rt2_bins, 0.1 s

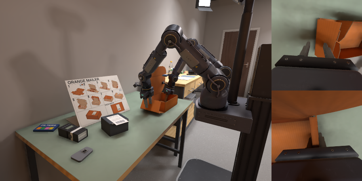R 484 -145 21, 23 -1 -97, 0 -100 0, 12. L 459 225 82, 0 -29 -96, 0 -96 29, 45. Base. Camera -46 1089 415, 57 -79 -23, -81 -59 2

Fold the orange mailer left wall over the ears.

0 128 128 128 128 128 128 255 128 119 135 128 127 128 93 128 128 128
